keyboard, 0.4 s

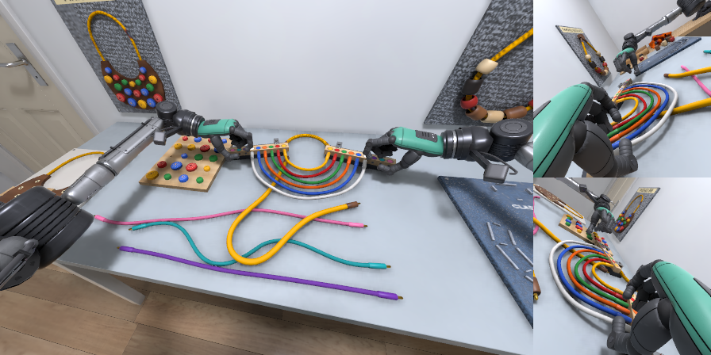R 250 325 375, -50 84 23, -74 -55 40, 14, tips 17 27 108, 17 67 108, 6 44 75, -10 41 66, -21 39 59. L -78 320 426, 56 82 -15, -82 57 3, 14, tips 17 -27 107, 17 -67 108, 6 -44 74, -10 -41 66, -21 -39 60. Base. Head 10 27. Camera 380, -4 69 72, 100 5 0

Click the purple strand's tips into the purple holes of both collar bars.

R> a18 r1 s24 k4 e12 l3 z2 thumb 1 0 -2 L> a45 f1 s18 k3 q14 j6 z2
